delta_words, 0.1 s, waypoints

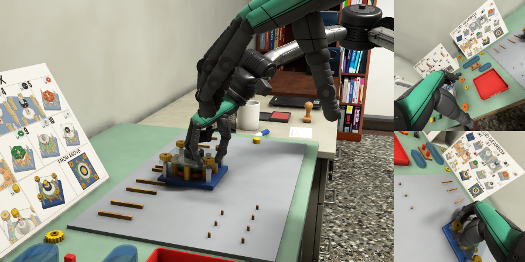R 29 330 917, 0 100 1, -98 1 -18, 23, tips 15 29 124, 24 68 125, 7 65 126, -10 40 66, -21 39 60. L 74 101 435, 0 100 0, 98 0 -22, 96, tips 15 12 123, 21 -106 124, 4 -106 125, -13 -107 122, -28 -104 102. Base. Camera 408, 0 28 96, 100 -1 0

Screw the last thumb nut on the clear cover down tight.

R near 1 tipaway 0 close 18t502518494i499490497m499489496r500500497l500500499 L up 1 near 1 B500500500
